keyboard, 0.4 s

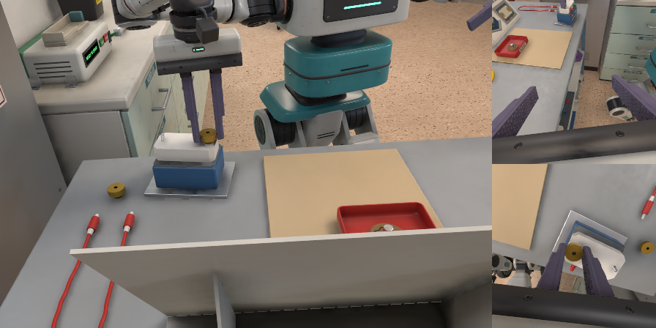R -85 347 638, 0 100 0, -98 0 -18, 29. L 466 261 806, -81 56 -18, -28 -9 96, 128. Camera 449, -3 55 84, 100 6 0

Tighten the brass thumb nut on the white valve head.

R> e2 z19
